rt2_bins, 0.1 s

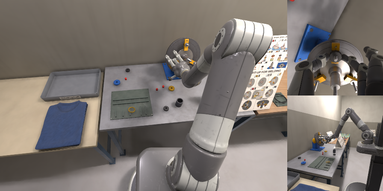R 762 -81 1044, 90 10 -42, 32 50 80, 34, tips 0 -28 175, 30 95 176, 0 29 177, -30 96 176. Base. Head 0 54. Camera 13 156 1693, 59 0 -81, 0 -100 0

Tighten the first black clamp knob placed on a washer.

0 129 128 128 111 126 136 194 128 127 128 128 128 128 128 129 128 128 128 128 128 128 128 128 128
